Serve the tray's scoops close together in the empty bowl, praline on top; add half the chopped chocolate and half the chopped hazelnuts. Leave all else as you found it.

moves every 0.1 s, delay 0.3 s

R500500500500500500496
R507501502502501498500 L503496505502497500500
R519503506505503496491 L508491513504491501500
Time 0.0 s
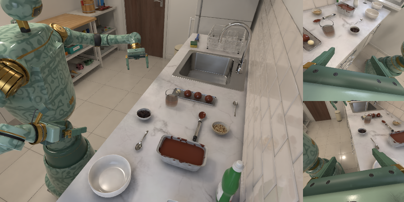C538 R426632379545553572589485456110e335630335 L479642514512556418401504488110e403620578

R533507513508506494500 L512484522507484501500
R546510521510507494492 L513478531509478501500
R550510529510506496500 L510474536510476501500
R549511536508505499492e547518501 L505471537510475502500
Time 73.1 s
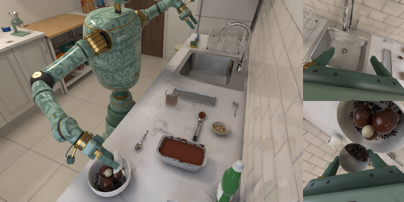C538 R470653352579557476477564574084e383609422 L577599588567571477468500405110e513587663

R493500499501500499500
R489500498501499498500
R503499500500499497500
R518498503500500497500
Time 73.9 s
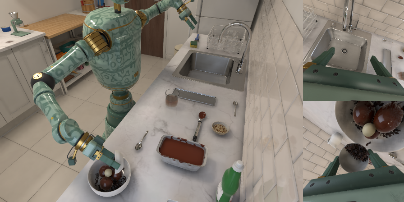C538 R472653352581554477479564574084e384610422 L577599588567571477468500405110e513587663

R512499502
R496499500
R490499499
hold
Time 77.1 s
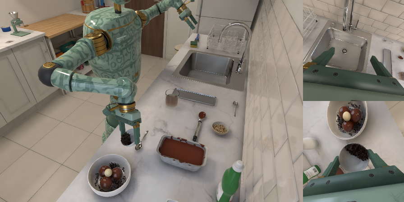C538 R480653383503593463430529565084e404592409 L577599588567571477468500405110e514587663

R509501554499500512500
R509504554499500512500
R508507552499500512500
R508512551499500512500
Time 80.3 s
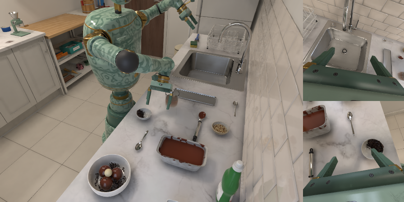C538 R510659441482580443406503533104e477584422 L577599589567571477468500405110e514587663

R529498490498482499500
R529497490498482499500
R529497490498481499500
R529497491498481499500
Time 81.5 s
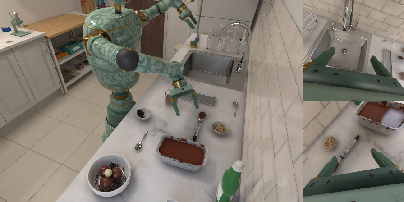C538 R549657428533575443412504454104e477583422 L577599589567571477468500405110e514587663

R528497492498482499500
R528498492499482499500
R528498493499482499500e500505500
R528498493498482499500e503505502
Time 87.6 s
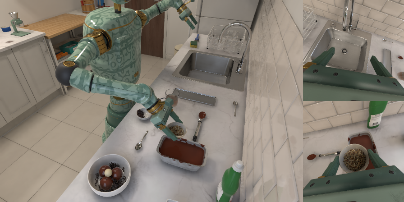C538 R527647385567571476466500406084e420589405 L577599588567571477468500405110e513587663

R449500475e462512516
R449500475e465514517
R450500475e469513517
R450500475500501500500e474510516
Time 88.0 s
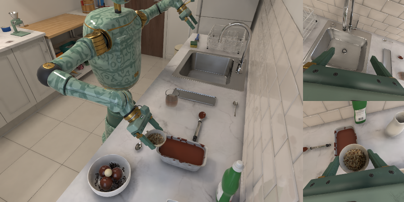C538 R505647374567571476466500406084e401593410 L577599588567571477468500405110e513587663

R450500475e478509515
R450500475e481508514
R450500475e486507511
R449500475e489506509
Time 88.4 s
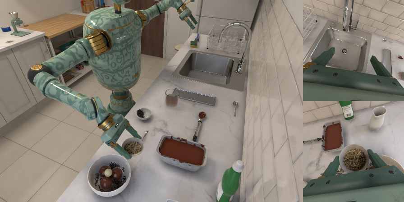C538 R483647363567571476466500406084e387598417 L577599588567571477468500405110e514587663

R450500475e493504506
R452500476e496504504
R461500481e499504501
R473499487
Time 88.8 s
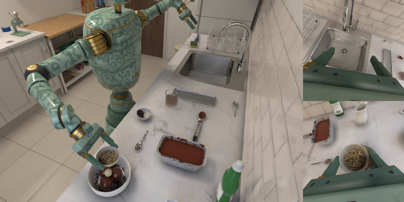C538 R461647352567570476466501406084e380602423 L577599588567571477468500405110e514587663

R486499493
R494500497500500501500
hold
hold
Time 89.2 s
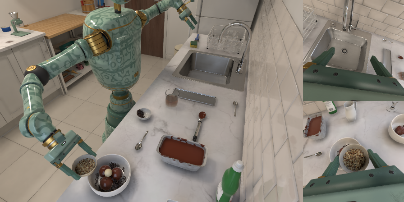C538 R444647344567570476466500406084e379603424 L577599588567571477468500405110e514587663

hold
R500499500
hold
hold
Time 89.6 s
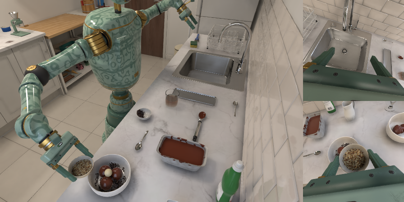C538 R443647343566571476466500406084e379603424 L577599588567571477468500405110e514587663

R503503502499501503500
R506507504498503506500
R508510507497506511500
R509511508496507514500
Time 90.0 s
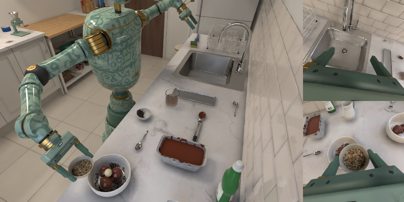C538 R443647343566571476466500406084e379603424 L577599588567571477468500405110e514587663

R508507508495508515500
R504503506495508516500
R501501505497508516500
R500500504498509516500
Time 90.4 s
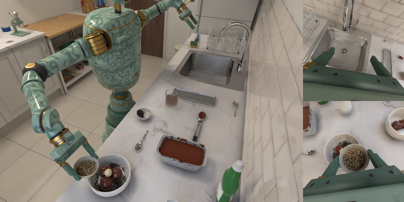C538 R446652346553579468460490409084e378599424 L577599588567571477468500405110e514587663

R500499504498509517500
R501498504498508517500e516496488
R501499504499508517500
R501499504499509517500
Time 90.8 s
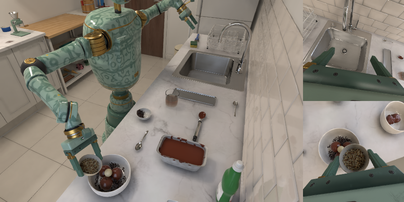C538 R447653348528587458453475416084e381593421 L577599588567571477468500405110e514587663

R501499504500509517500
R502499504501508517500
R502500503501508517500
R503500503501508517500
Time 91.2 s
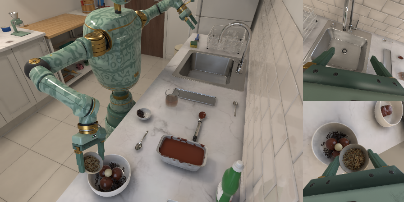C538 R448653350500589454451460422084e389591416 L577599588567571477468500405110e514587663

R503500503502507517500
R503500502503506518500
R503500502502504515500
R503500501502502511500
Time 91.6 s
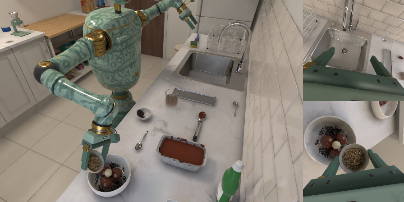C538 R449653351473586457453449428084e401592410 L577599588567571477468500405110e514587663

R507500499502501509500
R510500498501501509500
R500500501501500510500
R488498503501500509500
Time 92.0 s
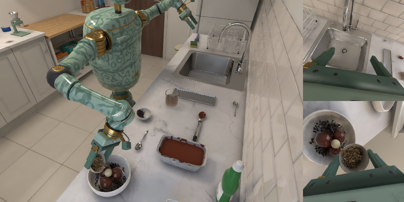C538 R450653352452579462461442429084e414594406 L577599588567571477468500405110e514587663

R497498501502500509500e516490499
R513498498502500509500
R509497499502500509500e528492499
R492499502502500509500
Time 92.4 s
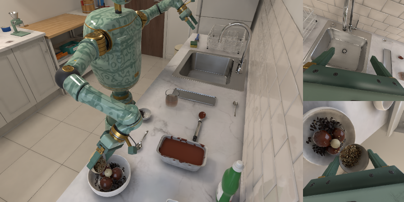C538 R450653352441572464469438428084e421593405 L577600588567571477468500405110e514587663

R496498500
R510499498500500502500
R505499500
R490499503
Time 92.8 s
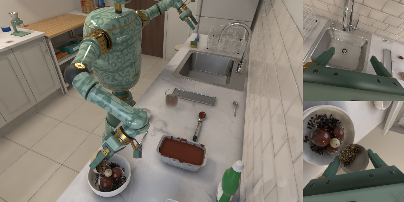C538 R452653352432565466477437426084e430590405 L577600588567571477468500405110e514587663

R489499502
R501500500
R507500499
hold
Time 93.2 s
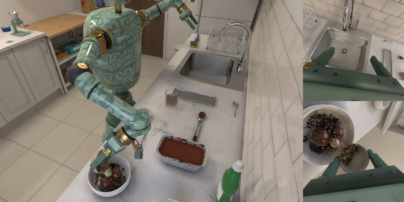C538 R452652352431563466479436426084e431590405 L577600588567571477468500405110e514587663

R501499500
hold
hold
hold
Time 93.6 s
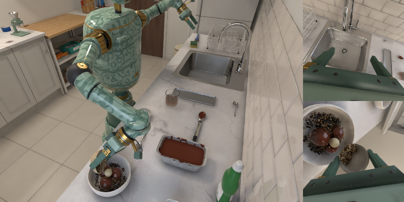C538 R453653351431563466478436426084e433590405 L577600588567571477468500405110e514587663

hold
hold
hold
hold
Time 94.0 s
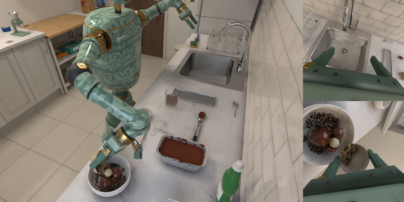C538 R452652351431563466478436426084e433590405 L577599588567571477468500405110e514587663

R505500500
R507500499500500501500
R496499501
R485499503500500501500
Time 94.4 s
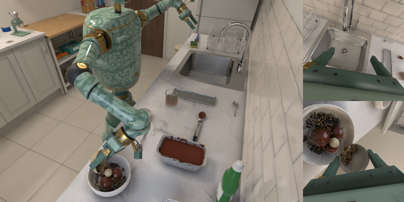C538 R452652351431563466478436426084e433590405 L577599588567571477468500405110e514587663

R495499501
R511499498
R505500500
R488500503500500501500
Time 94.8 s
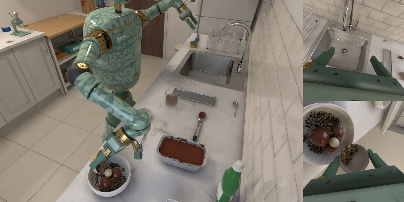C538 R451652352430563466479436426084e432590405 L577600588567571477468500405110e514587663

R489499502
R502499499
R508499499
hold
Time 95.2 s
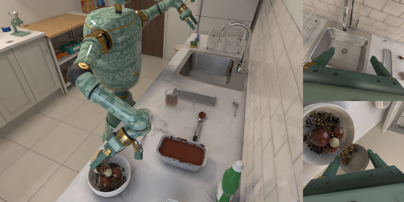C538 R451653352429562466480436426084e432590405 L577600588567571477468500405110e514587663

hold
hold
R499500500
hold
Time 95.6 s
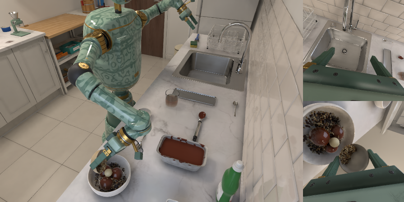C538 R453652352429562466480436426084e434590405 L577600588567571477468500405110e514587663

hold
hold
R505499499
R509499498
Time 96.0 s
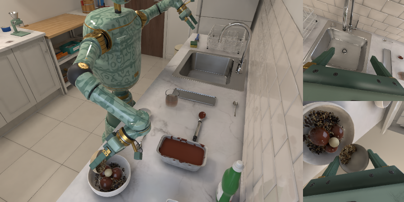C538 R452653352429562466479436426084e434590405 L577599588567571477468500405110e514587663

R498499501
R484499503
R489499502
R503499500
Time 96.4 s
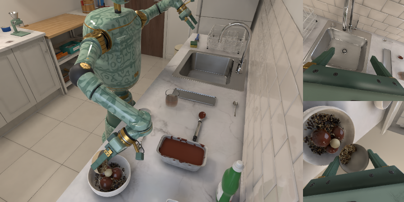C538 R454653351429562466479436426084e436590405 L577599588567571477468500405110e514587663

R508499499
hold
hold
hold
